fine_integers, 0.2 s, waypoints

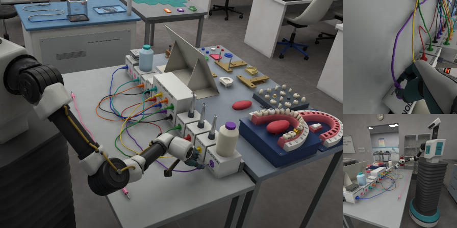R 450 -538 50, 48 -58 -65, 50 80 -34, 1, tips 10 36 124, 17 59 126, 7 45 63, -10 43 55, -22 42 51. Base. Camera -540 -921 1022, 72 40 -57, 53 -84 9
44954,-53778,5002,4860,23358,-6831,95,983,3611,12379,1667,5897,12571,668,4515,6267,-978,4277,5548,-2198,4162,5068,0,0,0

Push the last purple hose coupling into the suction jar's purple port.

45239,-53801,4907,5919,22582,-7376,0,1198,4659,12076,1825,4639,12100,667,4438,6306,-987,4297,5519,-2127,4079,5248,-3,28,0
